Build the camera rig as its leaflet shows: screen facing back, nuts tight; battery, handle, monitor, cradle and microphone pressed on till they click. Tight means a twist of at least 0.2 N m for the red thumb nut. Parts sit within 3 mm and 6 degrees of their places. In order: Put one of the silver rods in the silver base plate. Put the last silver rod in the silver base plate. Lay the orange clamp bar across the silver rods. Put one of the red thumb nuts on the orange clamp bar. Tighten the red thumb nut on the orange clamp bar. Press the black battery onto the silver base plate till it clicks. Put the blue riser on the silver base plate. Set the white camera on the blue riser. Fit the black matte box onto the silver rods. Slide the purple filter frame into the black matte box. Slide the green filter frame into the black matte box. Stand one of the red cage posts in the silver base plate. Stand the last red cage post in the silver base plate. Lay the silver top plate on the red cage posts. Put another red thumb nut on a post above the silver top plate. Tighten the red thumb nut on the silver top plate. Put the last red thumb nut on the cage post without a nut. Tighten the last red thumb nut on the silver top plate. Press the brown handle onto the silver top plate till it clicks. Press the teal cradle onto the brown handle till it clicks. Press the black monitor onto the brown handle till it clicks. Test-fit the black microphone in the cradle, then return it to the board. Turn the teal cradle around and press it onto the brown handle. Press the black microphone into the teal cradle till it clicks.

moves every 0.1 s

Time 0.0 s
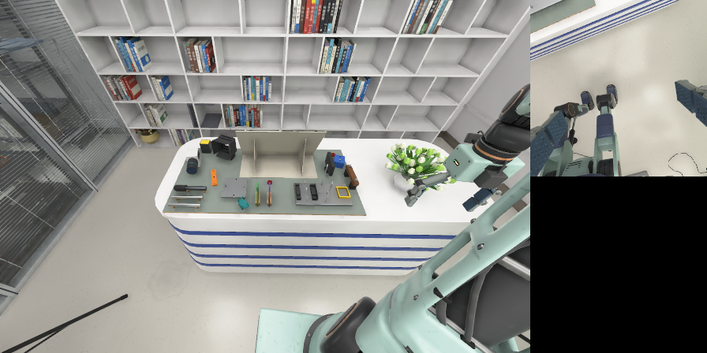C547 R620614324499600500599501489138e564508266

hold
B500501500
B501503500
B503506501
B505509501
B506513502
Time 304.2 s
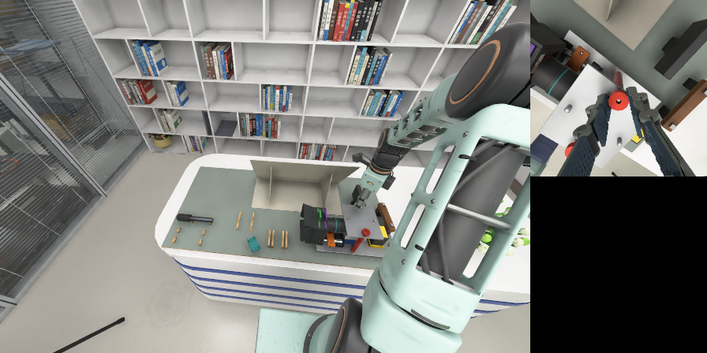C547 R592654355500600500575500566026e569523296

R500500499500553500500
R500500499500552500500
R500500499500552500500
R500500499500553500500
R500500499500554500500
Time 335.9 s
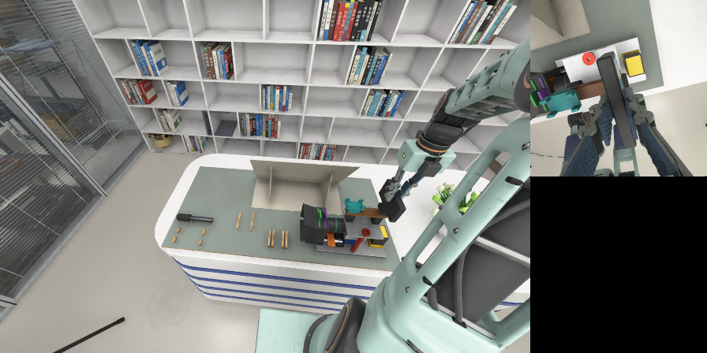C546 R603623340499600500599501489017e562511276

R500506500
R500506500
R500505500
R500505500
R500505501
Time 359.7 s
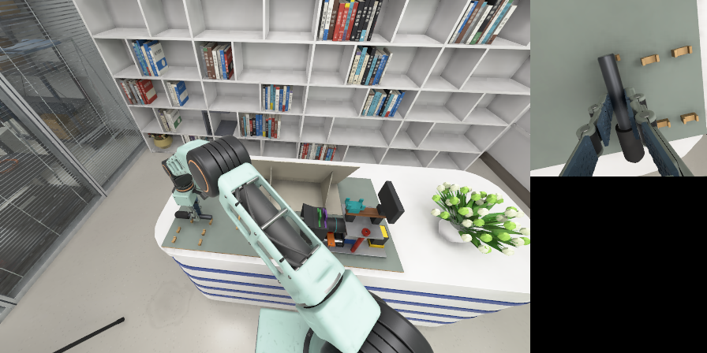C547 R433684364500600500489500401020e484565311

R500505500
R500505500
R500505500
R500506500
R500506500
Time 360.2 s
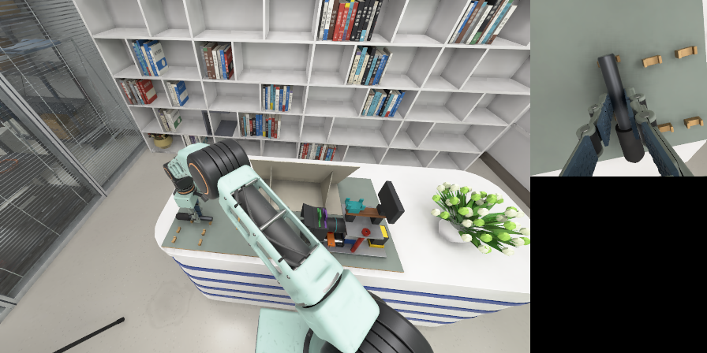C547 R433687364500600500489500401020e483567312

R500505500
R500503500
R500501500
hold
hold
R500500500500500500514
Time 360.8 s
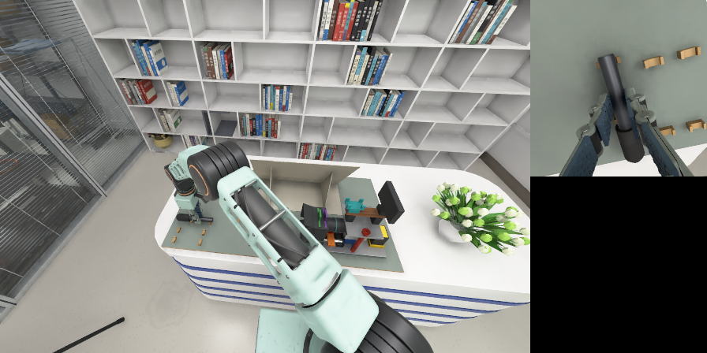C547 R433689364500600500489500401020e483568312

R500500500500500500510
hold
hold
R500497500
R500489499
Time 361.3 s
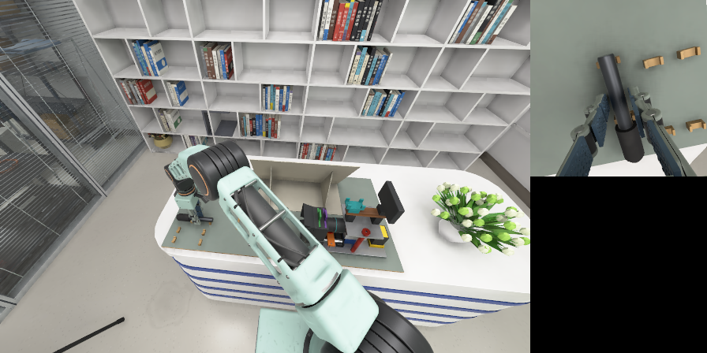C547 R433688364500600500489500401030e483568312

R502479499
R510470498
R521466497500500500504
R534468495
R543472494499500500505
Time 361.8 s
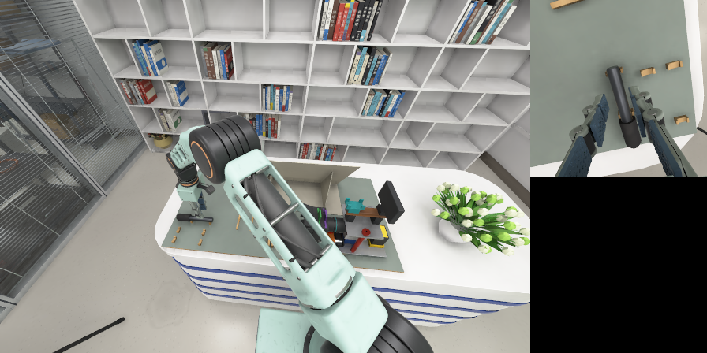C547 R442673363499600501489501401034e490552309

R547477494
R548479493
R548480493
R548480493
R549481493499500499503e530474491
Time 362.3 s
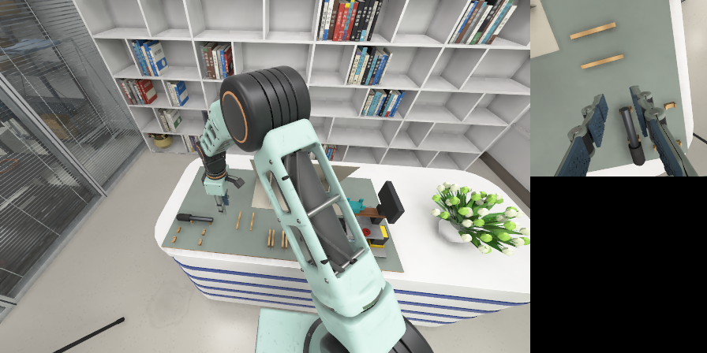C547 R468661359499600500489500401035e506533304

R548481494499500499504e530477490
R549481494e529478488
R550481493e528479486
R549481493e527481485
R548482494500501499503
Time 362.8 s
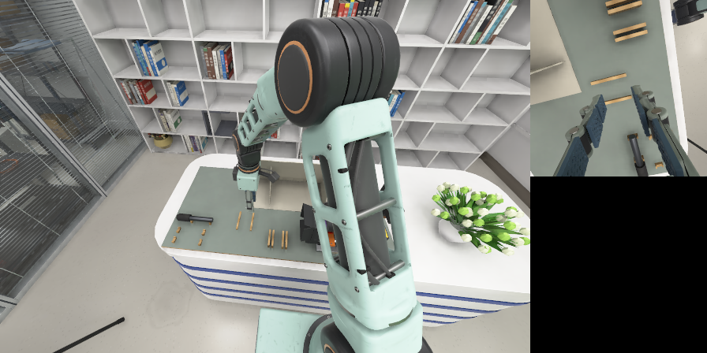C546 R495650355499600500489500401039e522520297

R548482494
R549481493499500499500
R549481493
R548482493499500499503
R548481493
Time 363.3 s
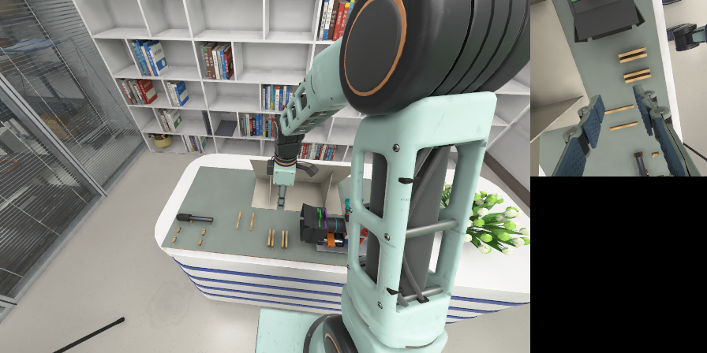C547 R522640351499600500489500401045e534512286

R549481493
R550481493
R549481494
R550481494
R549482493499500499504
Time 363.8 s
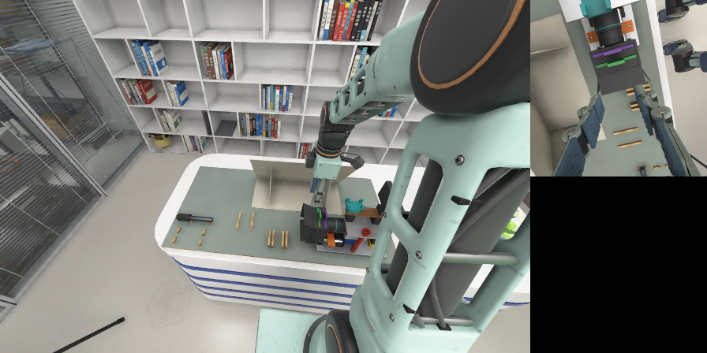C547 R548630347499600500489500401045e542508276

R550483493
R550484494500500500505
R549488493
R541494494
R528502496
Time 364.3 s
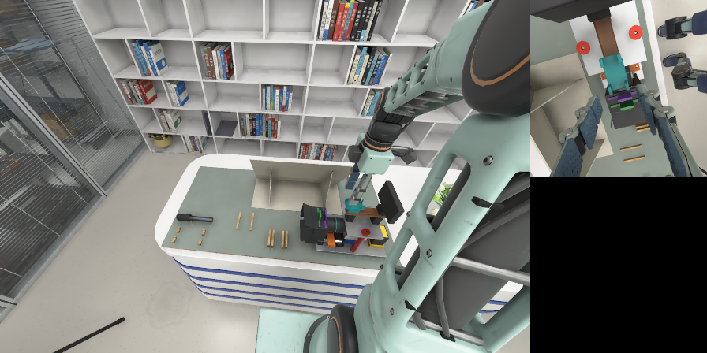C546 R574623343498600500489500401050e548507273

R517506498
R507504499
R501501500500500499503
R500500500500500499503
hold
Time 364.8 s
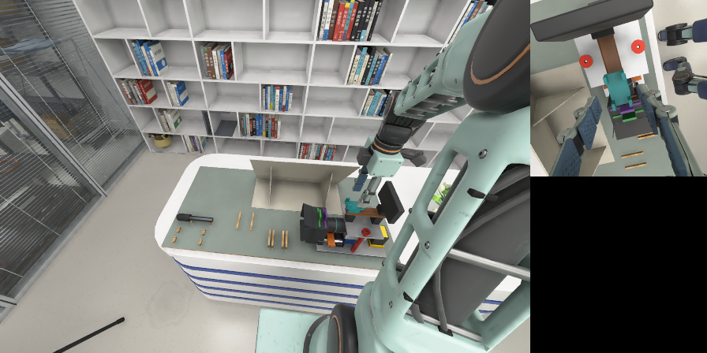C546 R579624342499600500489500401053e549508275

hold
hold
R499506500
R500513500
R500517500
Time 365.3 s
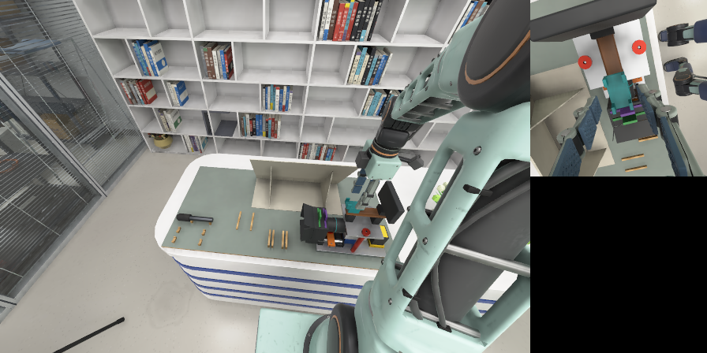C547 R579628343499600500489500401053e549508276

R500517500
R499517500
R500517500
R500516500
R500513500500500500468
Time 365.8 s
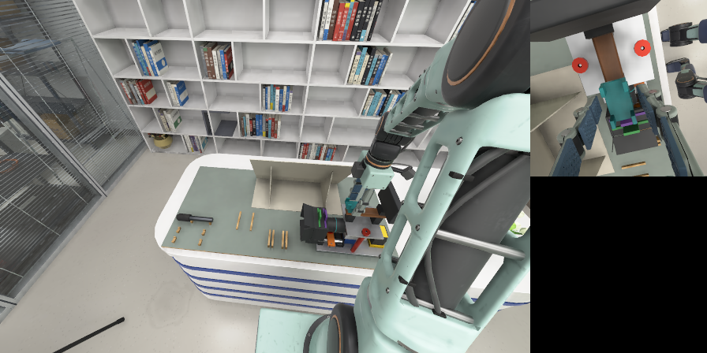C547 R578637343499600500489500401053e550510281

R499508500
hold
hold
hold
hold
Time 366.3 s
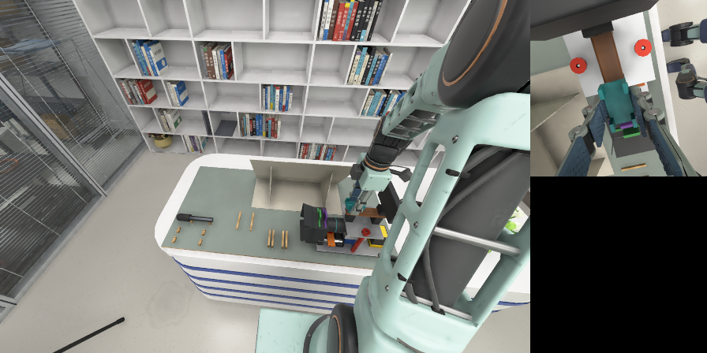C547 R578638342499600500489500401033e551511282

hold
R500492500500499500500
R500486500500495500500
R500488500500484500500
R500497500500473500500
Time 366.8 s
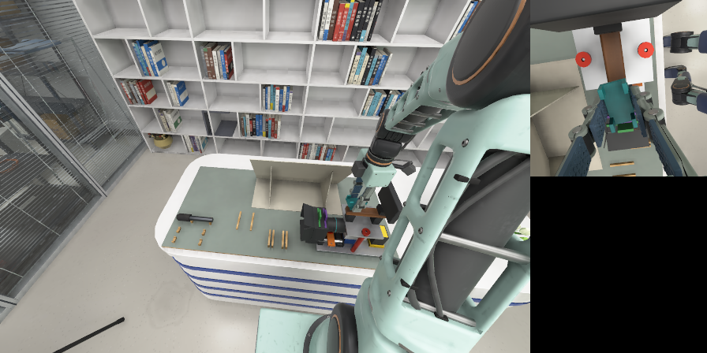C546 R578634343499600500506500400033e551510280

R501500500500468500500
R500499499500466500500
R500499499500467500500
R500500500500467500500
R500500500500466500500
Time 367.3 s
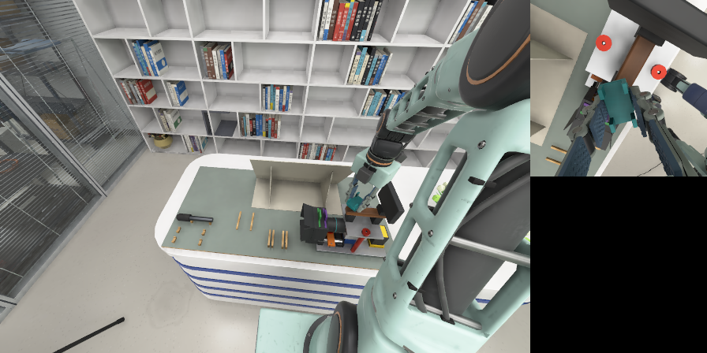C547 R578634342499600500564500423033e552510279

R501499500500466500500
R500499500500467500500
R500499500500467500500
R500499500500467500500
R500499500500467500500
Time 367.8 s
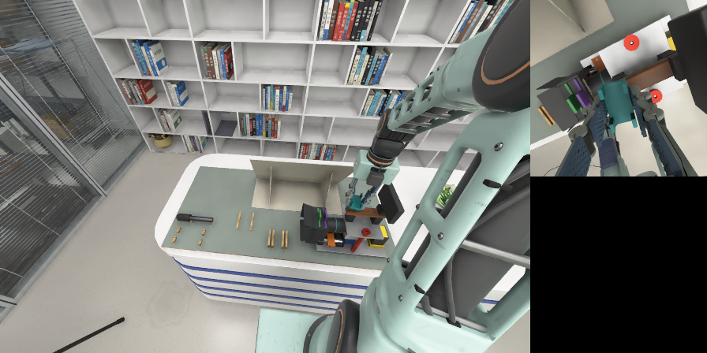C547 R578634342499600500597501476033e554510278

R500500500500467500500
R500500500500466500500
R500499500500466500500
R500499500500467500500
R501499500500467500500
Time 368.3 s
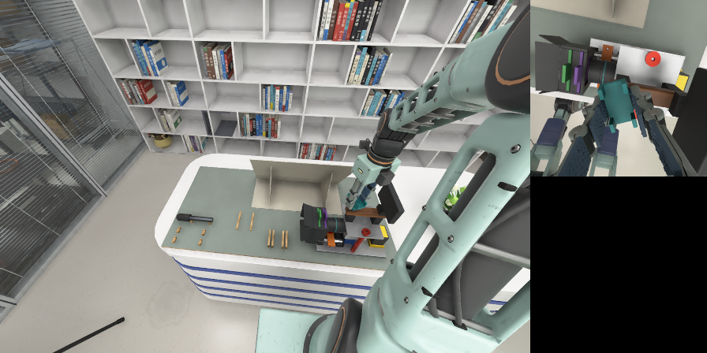C546 R578633342499600500592501539033e557510277

R500500500500467500500
R500500500500467499500
R501499500500467499500e507500497
R500499500500466500500
R500500500500468500500
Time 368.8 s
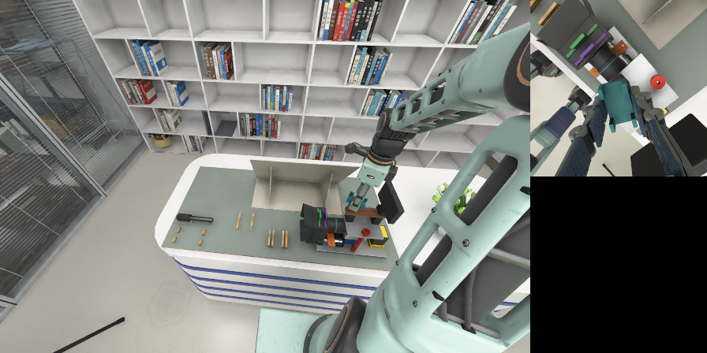C546 R579633342500600500551500586033e559510276

R499500500500472500500
R500499500500476500500
R501499499500479500500
R500500500500481500500
R500500500500489500500
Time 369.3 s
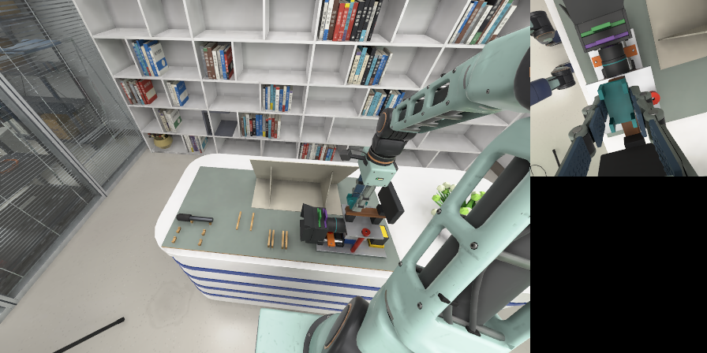C547 R579633342500600500512500599033e561510275

hold
hold
R499500500500500500500
hold
R500500500
R500501500
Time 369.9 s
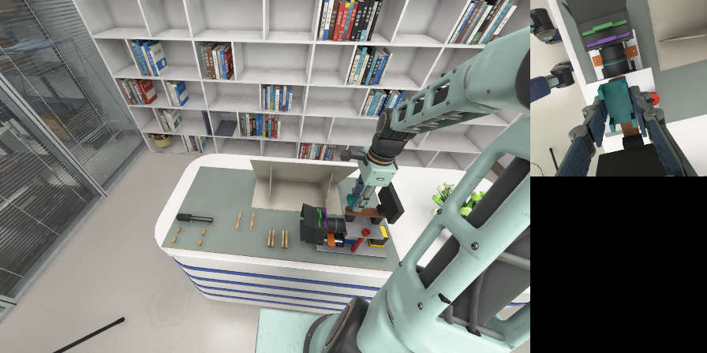C547 R579633342500600500511500599033e561510275

R500503500
R500505500500499500500
R500506500
R500506500
R500505500
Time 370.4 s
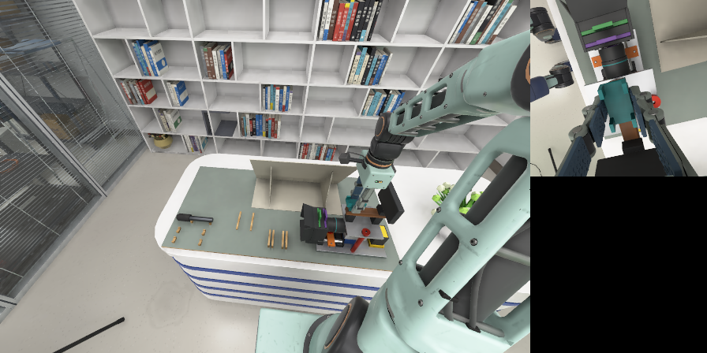C547 R578636342500600500510500599033e562511276

R500505500
R500506500
R500507500
R500506500
R500505500
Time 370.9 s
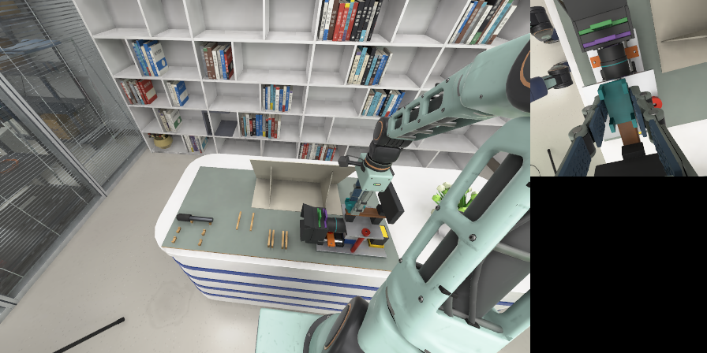C546 R579638343500600500510500599033e563512278

R499506500
hold
hold
R499502499
R499499500
R499498500
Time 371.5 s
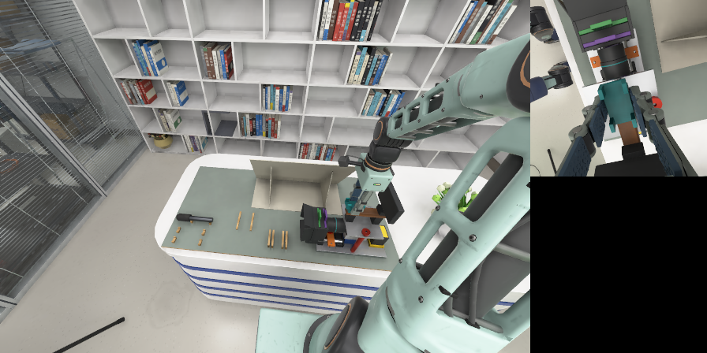C547 R579638342500600500510500599033e563511278

hold
hold
R500500500
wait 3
R500500500500500500514
R500500500500500500511
hold
hold
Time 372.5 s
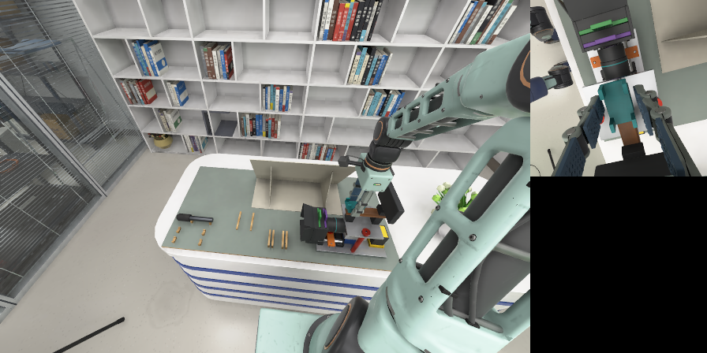C547 R579638342500600500510500599044e563512278

R500496500
R499488500
R499478499
R500469499
R495467501
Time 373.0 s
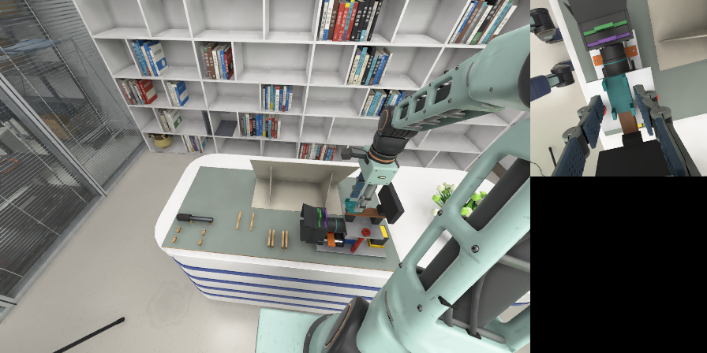C547 R579629342500600500510500599044e560509273

R481475503
R466487505
R456502507
R452511507500500500497
R451516507
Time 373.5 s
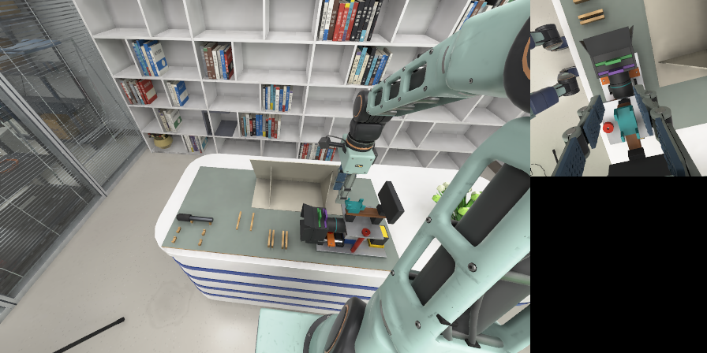C547 R560625345500600500510500599042e553507272

R451517507
R451518507
R452518507500500501500
R451518507
R452517507
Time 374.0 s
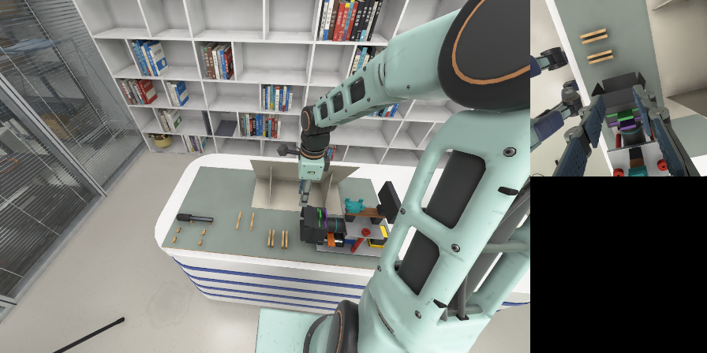C547 R534634349500600499511501599041e550511282

R450518507
R451518507
R452518507
R452518507
R452518507
